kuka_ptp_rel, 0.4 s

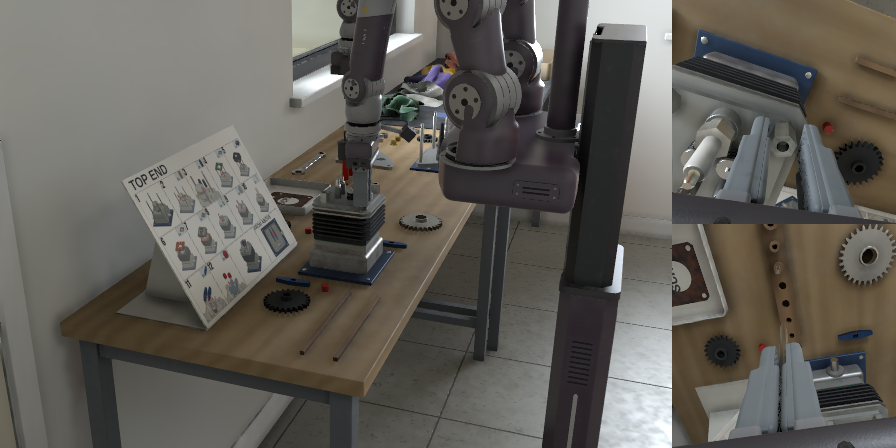R joints 1 7 30 98 0 45 -92, 420 -195 284, 0 0 -100, -100 0 0, 6. L joints -20 13 32 125 1 11 28, 299 99 172, -1 0 -100, -14 99 0, 24. Torso joints 837. Base. Camera -159 1514 694, 32 -88 -36, -94 -34 0

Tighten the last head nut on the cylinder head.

R: GRIP(0.0)
L: PTP_REL {A1 -0.28, A2 0.05, A3 -0.12, A4 -0.08, A5 -1.39, A6 0.28, A7 41.30}
L: GRIP(0.2)
